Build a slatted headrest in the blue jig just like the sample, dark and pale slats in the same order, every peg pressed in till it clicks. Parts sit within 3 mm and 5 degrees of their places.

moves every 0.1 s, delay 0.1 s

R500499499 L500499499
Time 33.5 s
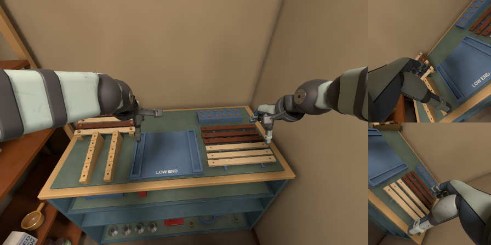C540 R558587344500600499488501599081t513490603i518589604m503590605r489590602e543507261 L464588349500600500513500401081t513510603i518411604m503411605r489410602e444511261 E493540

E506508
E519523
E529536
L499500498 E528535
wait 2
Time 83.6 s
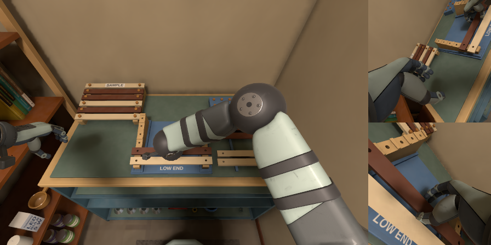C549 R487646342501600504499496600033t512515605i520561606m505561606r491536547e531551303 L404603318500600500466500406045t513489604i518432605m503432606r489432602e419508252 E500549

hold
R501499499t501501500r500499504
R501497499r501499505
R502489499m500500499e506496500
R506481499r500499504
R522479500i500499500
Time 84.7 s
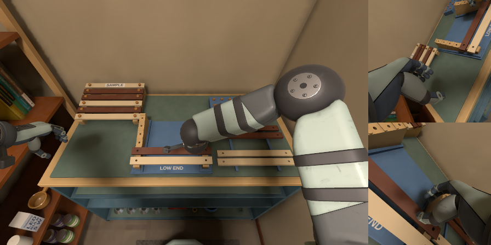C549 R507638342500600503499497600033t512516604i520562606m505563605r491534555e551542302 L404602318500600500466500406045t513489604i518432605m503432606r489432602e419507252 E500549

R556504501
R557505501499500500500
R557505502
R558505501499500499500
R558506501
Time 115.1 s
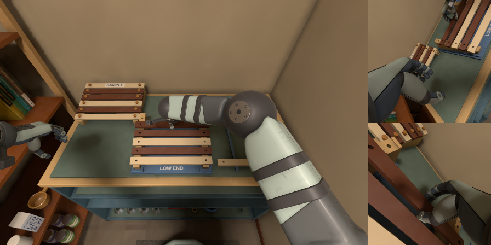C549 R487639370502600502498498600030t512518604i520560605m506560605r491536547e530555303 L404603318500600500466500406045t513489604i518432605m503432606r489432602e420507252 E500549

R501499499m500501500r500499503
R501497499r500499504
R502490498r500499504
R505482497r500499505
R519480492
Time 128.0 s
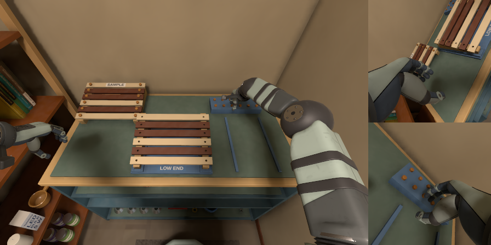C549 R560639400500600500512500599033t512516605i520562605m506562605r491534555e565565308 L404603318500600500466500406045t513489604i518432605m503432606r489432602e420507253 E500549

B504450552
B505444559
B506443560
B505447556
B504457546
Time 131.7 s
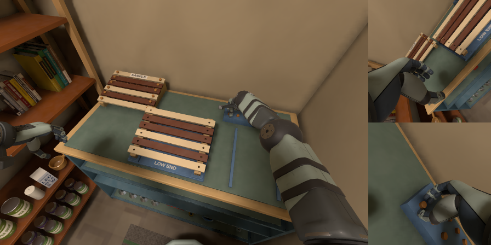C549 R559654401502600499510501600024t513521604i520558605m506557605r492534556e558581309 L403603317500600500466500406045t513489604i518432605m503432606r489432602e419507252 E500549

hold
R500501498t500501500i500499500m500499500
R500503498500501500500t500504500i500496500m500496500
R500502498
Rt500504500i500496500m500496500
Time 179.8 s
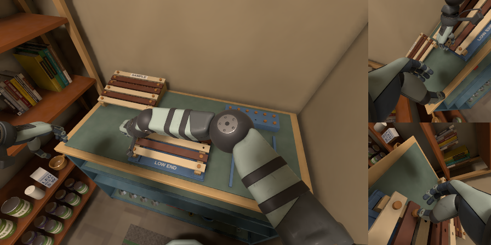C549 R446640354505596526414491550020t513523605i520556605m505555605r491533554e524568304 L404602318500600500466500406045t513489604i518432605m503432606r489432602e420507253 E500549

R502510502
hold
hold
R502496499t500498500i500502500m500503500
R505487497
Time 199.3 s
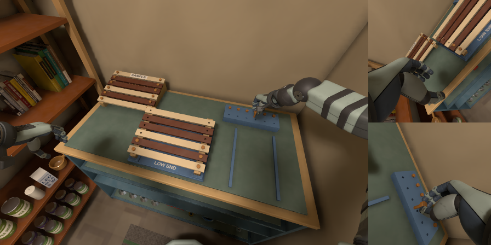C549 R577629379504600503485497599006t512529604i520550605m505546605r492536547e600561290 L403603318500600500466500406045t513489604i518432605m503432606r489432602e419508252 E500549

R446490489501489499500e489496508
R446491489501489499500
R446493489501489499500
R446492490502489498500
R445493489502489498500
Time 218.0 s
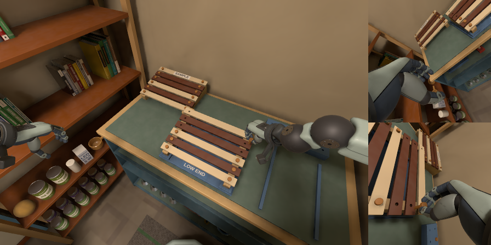C549 R559624336513597518456490589007t512529604i520548605m505548605r492536547e617559268 L403603318500600500466500406045t513489604i518432605m503432606r489432602e419508253 E500549

R489520490500494499500
R498518498
R501511501
R501504500
R500500499501500500500
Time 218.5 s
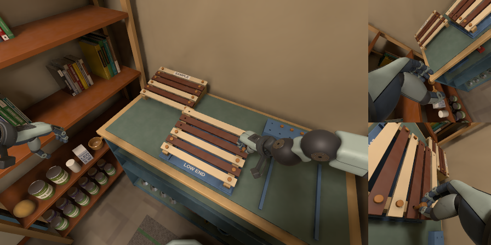C549 R555632333513597520449490585007t512529604i520548605m505548605r492536547e617562269 L403603318500600500466500406045t513489604i518432605m503432606r489432602e419508253 E500549

hold
hold
R500500500501500500500
R499501500502500501500
R500503501502499501500
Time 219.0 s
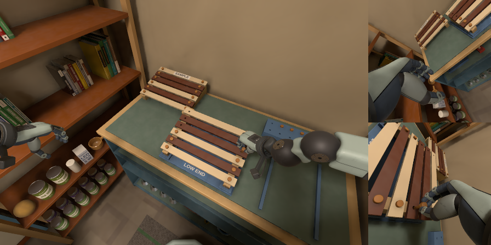C549 R555632333513597521449489585007t512529604i520548605m505548605r492536547e618563269 L403603318500600500466500406045t513489604i518432605m503432606r489432602e419508253 E500549

R500503502
R501503501
R500502500
hold
hold
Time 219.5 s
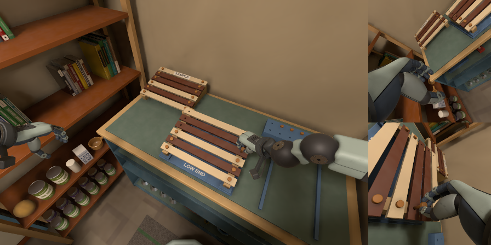C549 R555634334512597522448487584007t512529604i520548605m506548605r492536547e618564269 L403603318500600500466500406045t513489604i518432605m503432606r489432602e419508253 E500549

hold
R500502499
R500504500
R500505501
R501505501
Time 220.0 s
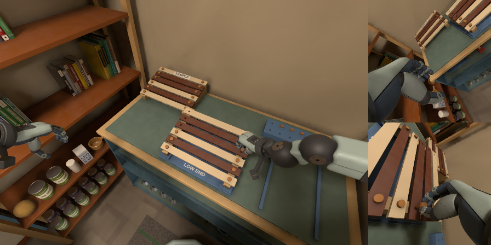C549 R555635334512597522448487584007t512529604i520548605m506548605r492536547e618565269 L403603318500600500466500406045t513489604i518432605m503432606r489432602e419508253 E500549

R501506500
R502508500
R502510501
R502510501
R502508500
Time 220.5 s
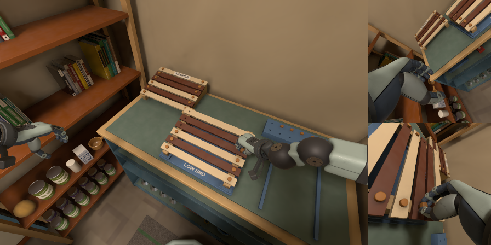C549 R555638335512597523448487584007t512529604i520548605m505548605r492536547e618566270 L403603318500600500466500406045t513489604i518432605m503432606r489432602e419508253 E500549

R502506500
hold
hold
R501500499t502510497i499496499m500496499
R500496498t501504499i500499500m500499500
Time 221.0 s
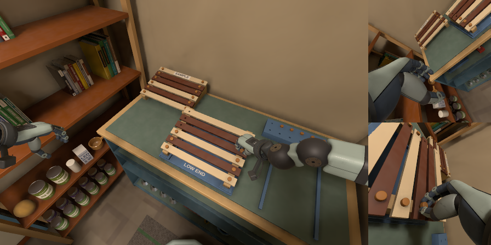C549 R555639336512597523448487584007t512528604i520548605m505548605r492536547e618567270 L403603318500600500466500406045t513489604i518432605m503432606r489432602e419508253 E500549

R499491498t500499500i500500499m500500499
R497487499i500500499m500500499
R495487503t500499500m500501500
R493492507t500497500i500505501m500504501r500499502
R495499508t500495500i500507500m500507500r500498505
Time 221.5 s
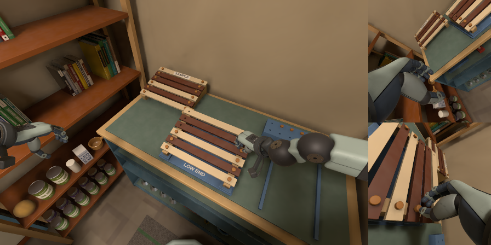C549 R554634336512597523448487584009t512527604i520549605m506549605r492536547e617564270 L403603318500600500466500406045t513489604i518432605m503432606r489432602e419508253 E500549

R498505506t500496500i500506500m500506500r500498506
R501508504r500499505
R501509502r500500504
R502511500t501500500
R503512501t501501500
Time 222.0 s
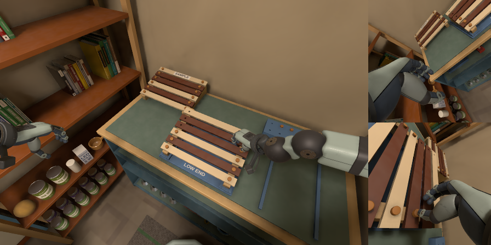C549 R553637339512597523448487584020t512523604i520555605m506556605r492534554e615564274 L403603318500600501466500406045t513489604i518432605m503432606r489432602e419508253 E500549

hold
hold
hold
R501497499500501500500t501498500i500502500m500502500
R504488499500502500500t502498501
R515480507500506502500
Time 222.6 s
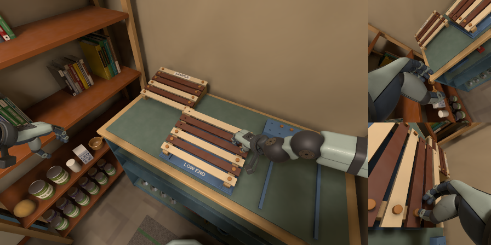C549 R554637339513597522449488585020t512523604i520556605m506556605r492534555e615564275 L403603318500600500466500406045t513489604i518432605m503432606r489432602e419508254 E500549

R530479515499512503500t500499500
R540486522498516504500e504501493
R545495527497517504500
R546504529496517504500
R546508530496517504500
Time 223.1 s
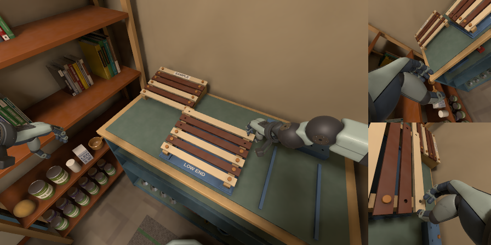C549 R569630348512598516468488594024t513521604i520557605m506558605r492534555e617563270 L403603318500600500466500406045t513489604i518432605m503432606r489432602e419508253 E500549

R545512528497517504500
R545514527498516504500
R544515527498516503500
R544514528497517503500
R543513528497517504500
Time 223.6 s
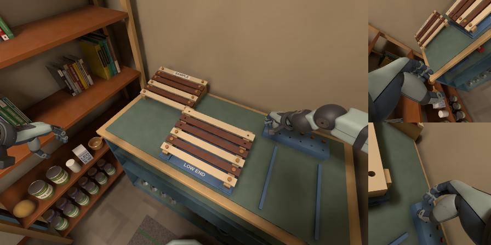C549 R592637363508599507498494600024t513521604i520557605m506558605r492534555e614564275 L403603318500600500466500406045t513489604i518432605m503432606r489432602e419508253 E500549

R544512528497517504500
R544511527497516503500
R542511525498515503500
R530516517499511502500
R517521509500507501500
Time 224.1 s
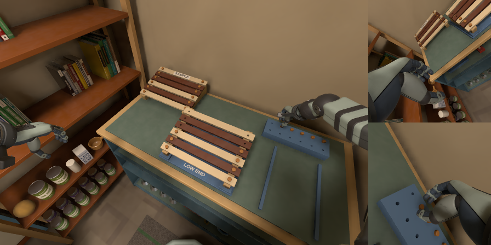C549 R615644377502600499528501596024t513521604i520557605m506558605r492534555e603569289 L403603318500600500466500406045t513489604i518432605m503432606r489432602e419508252 E500549

R507522503500503500500
R503520500
R500511499
R500503498
hold
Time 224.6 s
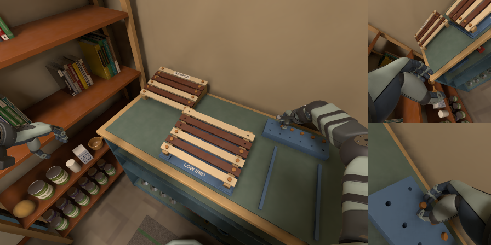C549 R620654380500600498534502594024t513521604i520557605m506558605r492534555e597577295 L403603317500600500466500406045t513489604i518432605m503432606r489432602e419507252 E500549

hold
hold
hold
R499501499t499503500i500497500m500497500
R499502499t499505500i500496500m500495500
Rt500505500i500496500
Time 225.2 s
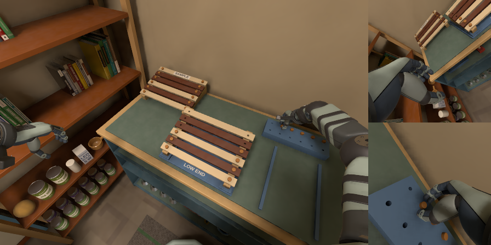C549 R620654380501600498534502594023t513521604i520557605m506557605r492534555e597577295 L403603318500600500466500406045t513489604i518432605m503432606r489432602e419508252 E500549

R500501498t500505500i500496500m500495500
Rt500505500i500496500m500495500
Rt500505500i500496500m500495500
Rt500506500i500495500m500495500
Rt500506500i500495500m500499500
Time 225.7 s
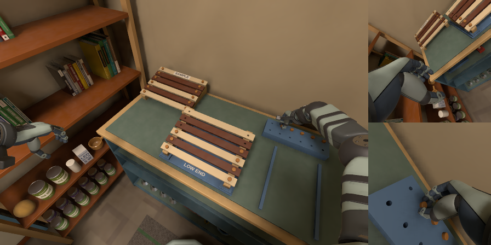C549 R620654380501600498534502594011t513526605i520550605m506549605r492534555e597578295 L403603318500600500466500406045t513489604i518432605m503432606r489432602e419508253 E500549

Rt500504499i499499500m499499500
Rt501509497i499498499m499496498r500500499
Rt501513495i498495498m499494497r500500497
R499501499t501514495i498493497m500493497
R499497498m500494497
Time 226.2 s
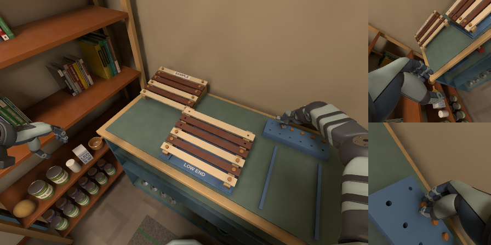C549 R620654380501600498534502594007t513529605i520549606m505548605r492534554e597578295 L403603318500600500466500406045t513489604i518432605m503432606r489432602e419508253 E500549

R500492498r500500498
R500483499t501510497i499494498m500495498r500500498
R499476498t501508497i499495498m500496498r500500498
R499471498r500500498e504488497
R497470498r500500498
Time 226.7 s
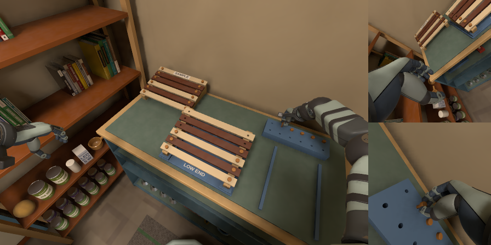C549 R619649380501600498534502594007t512529604i520549605m505547605r492534550e598574294 L403603317500600500466500406045t513489604i518432605m503432606r489432602e419507252 E500549

R485472497500497499500r500501498
R470477496501494499500
R457483495502492498500
R449488494502490498500t500509498r500501499
R446491493501489498500
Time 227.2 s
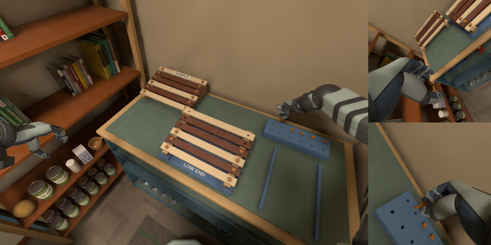C549 R609636379502600500527499596007t513528604i520549605m505547605r492535548e602565289 L403602318500600500466500406045t513489604i518432605m503432606r489432602e419507252 E500549

R446492493501489498500
R446491494502490498500t501510497i499494498e495494503
R446490494502490498500t500509497i499495498e492495506
R446490493501489498500e489494508
R447489493501489497500
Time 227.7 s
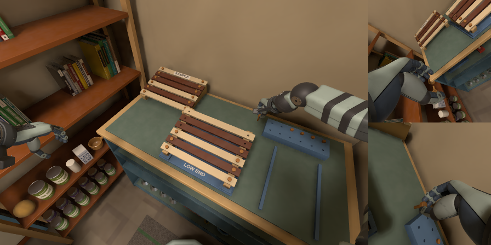C549 R581632376506600504508496600007t512528605i520549605m505547605r492536547e601561290 L403603318500600500466500406045t513489604i518432605m503432606r489432602e419508252 E500549

R447488494502490498500
R447487494502490498500
R448487493501490498500
R448488493501489498500e477493513
R448490493502489498500e476495513
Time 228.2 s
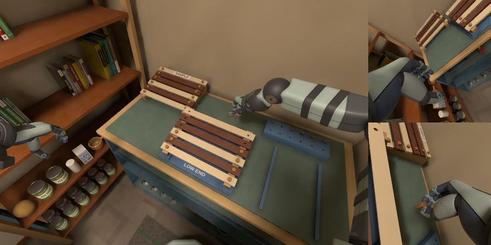C549 R553626374510599508489493599007t512528604i520549605m505547605r492536547e592555295 L403603318500600500466500406045t513489604i518432605m503432606r489432602e419507252 E500549

R447491493502489498500e474495513
R447492493502490497500e470494513
R446495493502490497500e467496513
R447499493502489498500e466499513
R447501493502489498500e465502512
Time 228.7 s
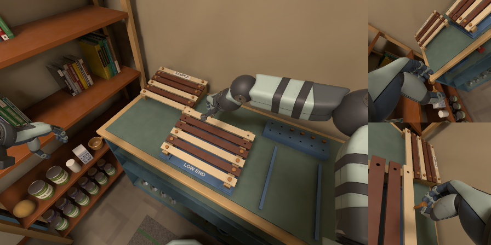C549 R526622371513598514469491595007t512528604i520549605m505547605r492536547e578552301 L403603318500600500466500406045t513489604i518432605m503432606r489432602e419508252 E500549

R448504493502489498500
R449507493502490498500
R457510495501491498500
R468514497501493499500
R484517500501496500500
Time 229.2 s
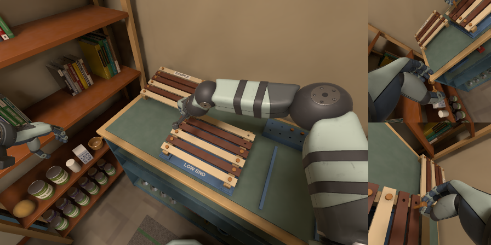C549 R500625368514597519452490587007t512528604i520549605m505547605r492536547e560553306 L403603318500600500466500406045t513489604i518432605m503432606r489432602e419507252 E500549

R497518502
R503511502
hold
hold
hold
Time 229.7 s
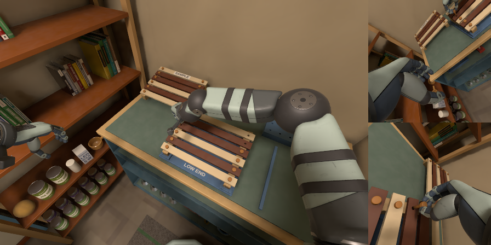C549 R495631369513597520449490585007t512528604i520549605m505547605r492536547e556557307 L403603318500600500466500406045t513489604i518432605m503432606r489432602e419507252 E500549

hold
hold
R502499499
R502499499
R502499499
hold
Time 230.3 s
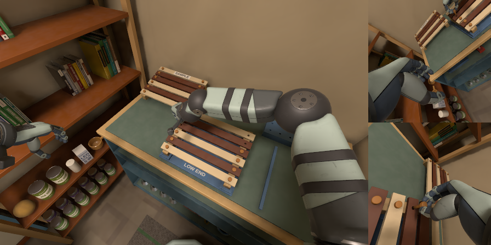C549 R496631369513597520449490585007t512528604i520549605m505547605r492536547e557557308 L403603318500600500466500406045t513489604i518432605m503432606r489432602e419507252 E500549

hold
R501501497502500499500
R501503497504500498500
R501503499
R501503501501500499500
R501502501
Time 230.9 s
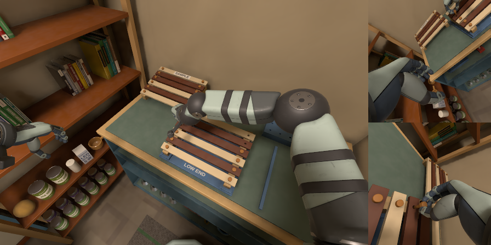C549 R496632369515596523449488585007t512528604i520549605m505547605r492536547e556557308 L403603318500600500466500406045t513489604i518432605m503432606r489432602e419507252 E500549

R501502500
hold
hold
hold
R501502499
R502504500
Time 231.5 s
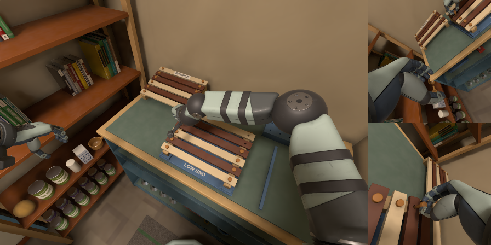C549 R496633370516596523449488585007t512528604i520549605m505547605r492536547e556558308 L403603318500600500466500406045t513489604i518432605m503432606r489432602e419507252 E500549

R502505500
R502505500
R502506500e501509502
R502508500
R503510501t501510497m500495498
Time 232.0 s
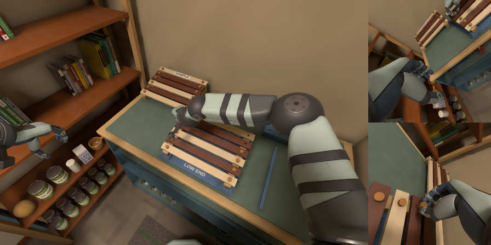C549 R496636370515596523449488585007t512528604i520549605m505547605r492536547e556560309 L403603318500600500466500406045t513489604i518432605m503432606r489432602e419508252 E500549

R503510501t501512496i499494498
R503508500
Ri499493498
hold
hold
R502500499t501506499i499496499m500498499
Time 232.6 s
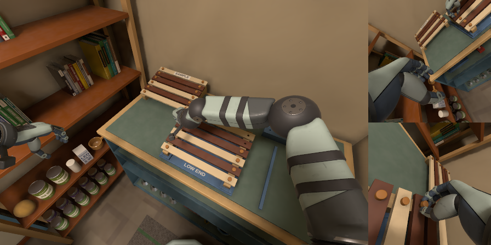C549 R496639371515596524449487585006t511529604i520550605m505546604r492536547e556563309 L403603318500600500466500406045t513489604i518432605m503432606r489432602e419508253 E500549

R501497498t500499500i499500500m500499500
R500492498i500501500m500501500
R499488498
R496488502t500500499i500501500m500501500
R494492507t500499500m500502500
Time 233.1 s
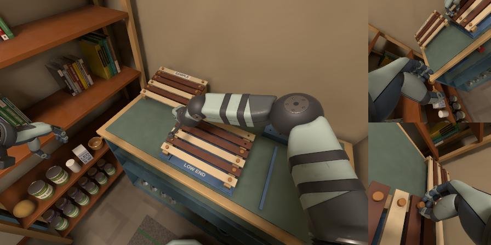C549 R496636370516596523449488585009t511528604i520551605m505547604r492536547e556561308 L403603317500600500466500406045t513489604i518432605m503432606r489432602e419508252 E500549

R495499509t501495500i500505500m500508500r500499503
R498505507i500504500r500499504
R501508503m500506501r500499505
R503511501r500499504
R504513502t502499501
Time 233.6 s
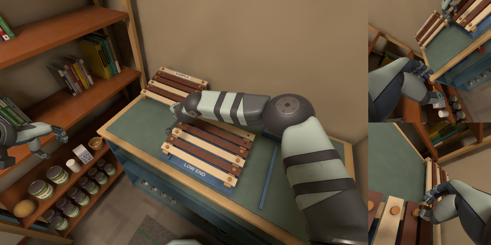C549 R494635375515596523449488585019t511523604i520555605m505555605r492534552e552561309 L404603318500600500466500406045t513489604i518432605m503432606r489432602e419508253 E500549

R504513502
R503510501t503499501
Rt503500501
hold
hold
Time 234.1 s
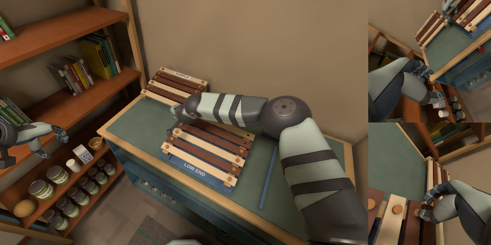C549 R494637375516596523449488585020t511523604i520555605m505555605r492534554e552563310 L403603318500600500466500406045t513489604i518432605m503432606r489432602e419508254 E500549

R503498498t504498501i500502500m500502500r500500501
R505488496500501500500t504497501
R519479496500504502500m500502500r500500501
R535476495499507503500t499499500r500500501e531486495
R548481497499508503500t498500499e538490494
R554488499498509502500e538493492
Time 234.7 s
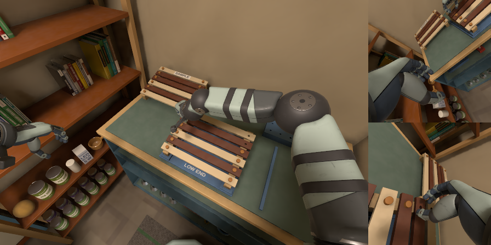C549 R502631373515597521453488588024t515521605i520557605m506557605r492534555e560557307 L404603317500600500466500406045t513489604i518432605m503432606r489432602e420507252 E500549

R556494501498510502500e538498491
R555497501498510503500e537499489
R555499501498510503500e535500488
R556501500498510503500e533501487
R555503499498510502500e531503486
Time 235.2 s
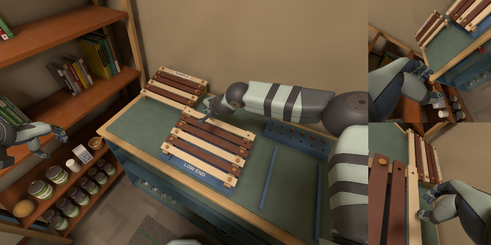C549 R529628374513598516470489595024t513521604i520557605m506558605r492534555e579555302 L403603318500600500466500406045t513489604i518432605m503432606r489432602e419507252 E500549

R556505500498510502500e529508487
R555508500498510502500
R554511500498510503500
R554512500499510503500
R554512500499510502500
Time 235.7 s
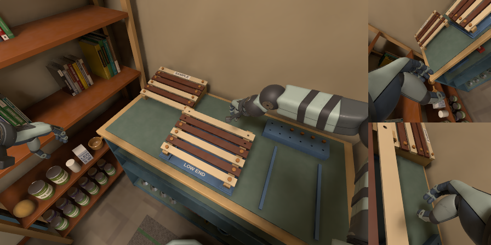C549 R557631374511599510488492599024t513521604i520557605m506558605r492534555e595558294 L403603318500600500466500406045t513489604i518432605m503432606r489432602e419508252 E500549

R554512500498509502500
R553512500498509503500
R554511499498510503500
R554510500498510502500e510512493
R553509500499510502500
